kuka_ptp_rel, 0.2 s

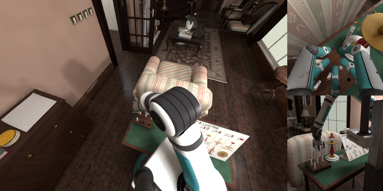R joints -77 40 113 -61 47 -74, 324 428 943, 62 -16 -77, -75 -42 -51, 39, tips 0 -30 147, 29 -10 147, 13 18 147, -18 25 146, -21 -7 147. Torso joints 771. Base. Camera -8 239 1705, 41 38 -83, 69 -73 0

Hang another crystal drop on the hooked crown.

PTP_REL {A1 -1.33, A2 -0.92, A3 4.56, A4 -9.52, A5 -3.05, A6 3.93}
GRIP(39.9)
